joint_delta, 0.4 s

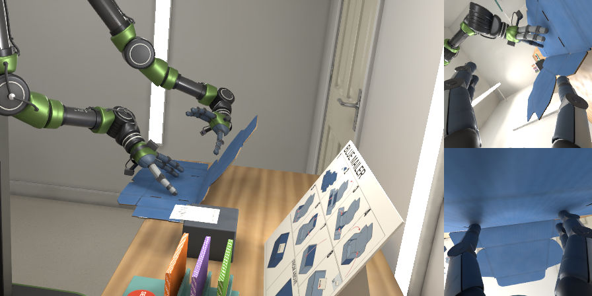R joints -49 -1 80 -61 -83 -15, 498 8 19, 78 13 -61, -11 99 6, 126, tips 0 -74 146, 12 73 146, -12 72 147. L joints 23 32 38 57 -90 -164, 546 211 123, -32 -95 -4, 63 -18 -75, 126, tips 0 76 145, 12 -75 146, -12 -75 146. Torso joints 697. Base. Camera 722 -1307 503, -7 96 -27, 99 10 9

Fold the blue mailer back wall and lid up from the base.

R502488546513485467473t500516500i500483500m500483499 L500497506500498502475t500482501i500519501m500519501 B500500500
